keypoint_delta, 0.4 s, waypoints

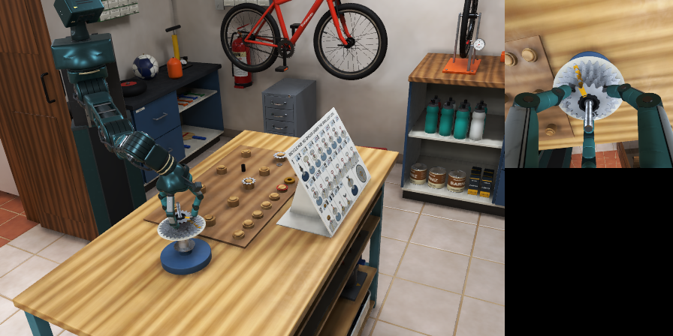R -251 697 1125, 1 100 0, -93 1 -36, 64, tips 0 -40 153, 35 20 152, -35 20 152. Base. Camera 849, -3 45 89, 100 7 0

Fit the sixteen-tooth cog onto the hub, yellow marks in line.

R500499500505500503496500497t500496500i503501500m497501500 B500500500
